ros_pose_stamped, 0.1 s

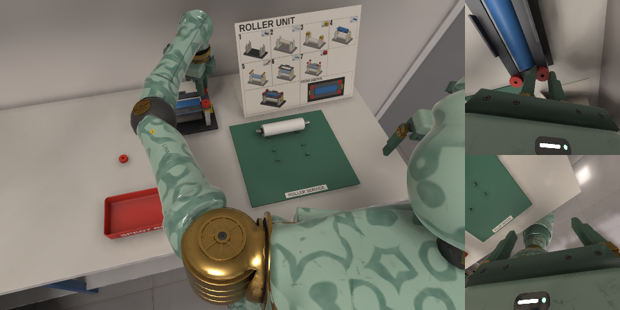R 351 -177 1067, 0 0 -100, -9 -100 0, 110. L 611 363 979, -1 0 -100, 97 -23 -1, 24. Base. Camera -5 225 1584, 52 3 -85, 7 -100 0
right_pose: {position: {x: 0.3506, y: -0.1766, z: 1.0673}, orientation: {x: -0.999, y: 0.043, z: 0.003, w: 0.002}}
right_gripper: {position: 0.1100}
left_pose: {position: {x: 0.6106, y: 0.3628, z: 0.9787}, orientation: {x: -0.784, y: -0.621, z: 0.004, w: 0.001}}
left_gripper: {position: 0.0241}
base: {forward: 0.0000, left: 0.0000, turn_left: 0.000}

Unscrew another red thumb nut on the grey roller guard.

right_pose: {position: {x: 0.3502, y: -0.1766, z: 1.0674}, orientation: {x: -0.999, y: 0.043, z: 0.002, w: 0.002}}
left_pose: {position: {x: 0.6101, y: 0.3631, z: 0.9790}, orientation: {x: -0.608, y: -0.794, z: 0.001, w: 0.003}}
left_gripper: {position: 0.0002}
